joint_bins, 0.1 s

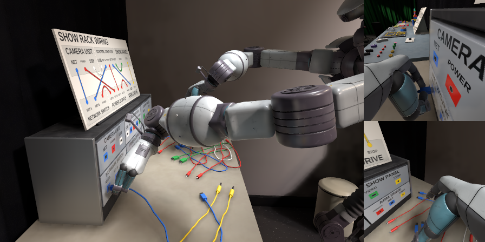R joints 124 50 -101 116 46 -94 146, 779 -231 1009, 45 17 -88, 36 -93 0, 83, tips 21 -14 152, 22 125 154, 8 55 93. L joints 108 32 -94 73 39 -93 151, 953 310 880, 49 8 -87, 10 -99 -3, 2, tips 24 -41 133, 27 -71 136, 9 -56 78. Torso joints 423. Base. Camera 698 960 1275, 8 -96 -26, -100 -8 -1

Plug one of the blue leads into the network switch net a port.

128 128 128 128 128 128 128 178 128 128 128 128 128 128 128 128 128 128 127 128 125 128 129 127 0 129 126 126 129 130 126 128 128 128 128 128 128 128
